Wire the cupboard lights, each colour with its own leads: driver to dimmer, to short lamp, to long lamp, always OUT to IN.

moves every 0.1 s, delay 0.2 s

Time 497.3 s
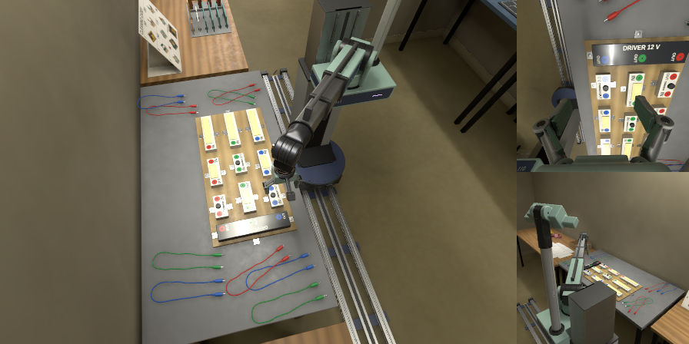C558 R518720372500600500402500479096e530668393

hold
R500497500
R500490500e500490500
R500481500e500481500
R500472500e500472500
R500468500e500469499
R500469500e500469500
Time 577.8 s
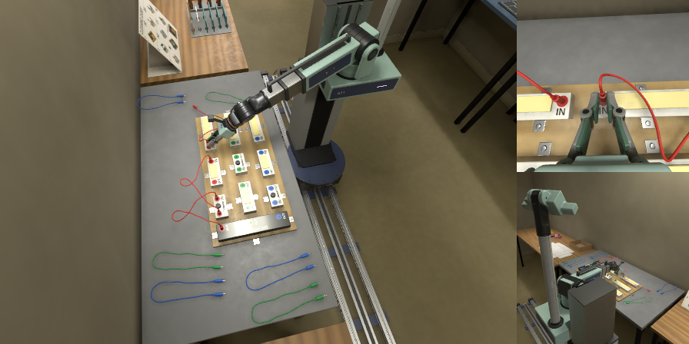C558 R444753449429569485479500598012e506709470

R500513500
R499513500
R499511500
hold
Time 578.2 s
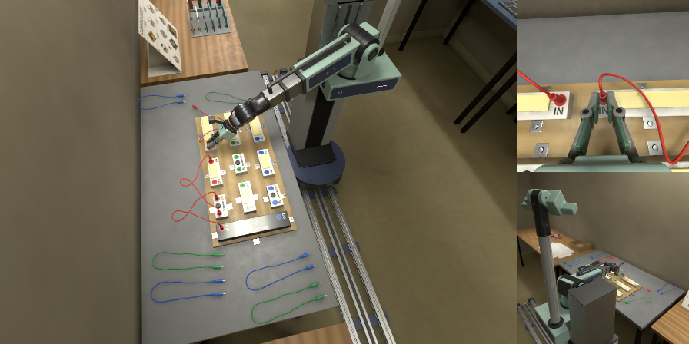C558 R445755450428568485479500598012e506711470

hold
hold
hold
R499503500
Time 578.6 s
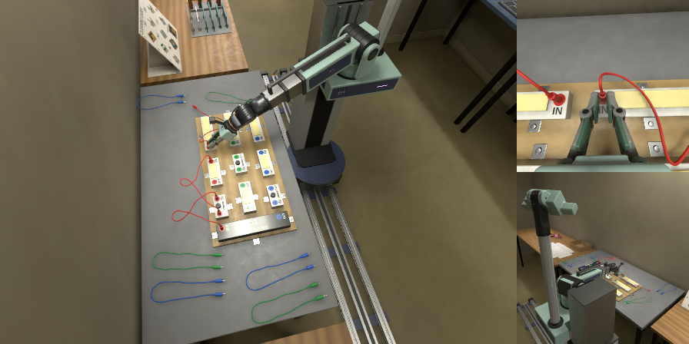C558 R445756450428567485479500598012e506712470

R499498500
R499497500
hold
hold
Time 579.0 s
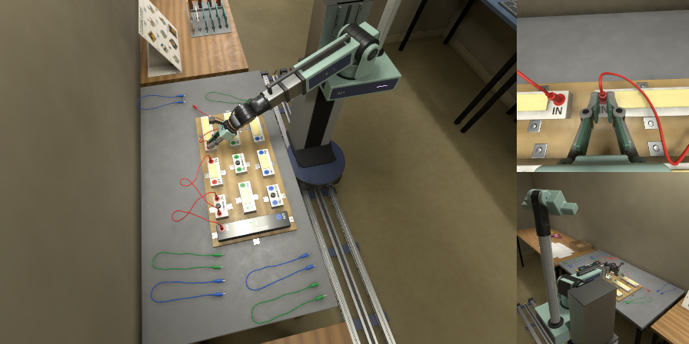C558 R445756450429569485480500598012e506711470

hold
R500500500500500500500
hold
hold
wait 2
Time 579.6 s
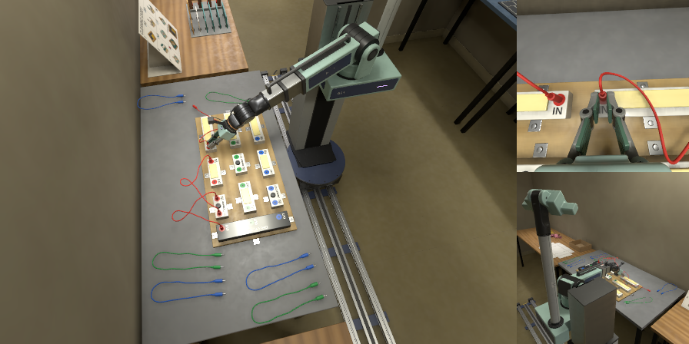C558 R444755450430570485480500598012e505710470

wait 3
R500500500500500500510
R500500500500500500508
hold
hold
R501498501
R506491502500500501500
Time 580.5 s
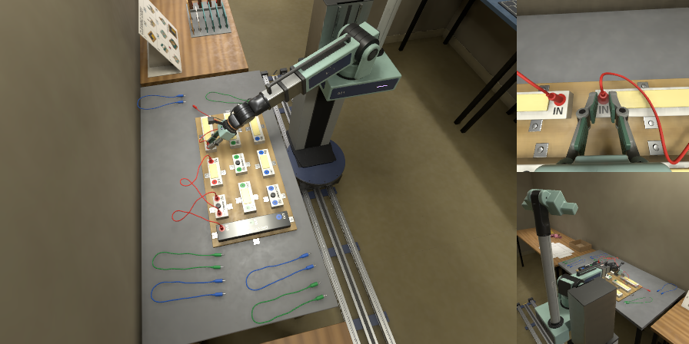C558 R444755449430570485480500598019e505710470

R511484503
R512482505503497500500
R509484508506494498500
R503487514511490497500
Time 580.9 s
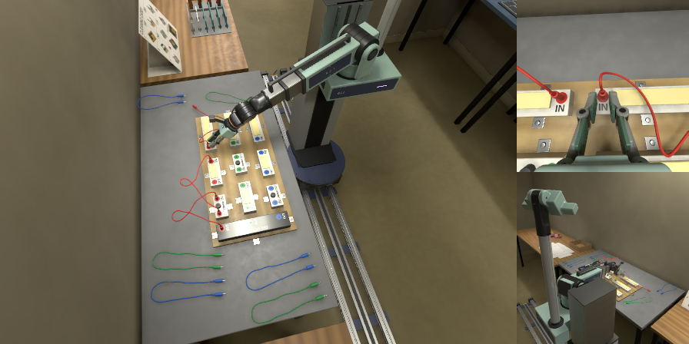C558 R447752450430569485479499598020e508707471

R499489521515487495529
R495490525518484495500
R492492527519483494500
R490494527519482494500
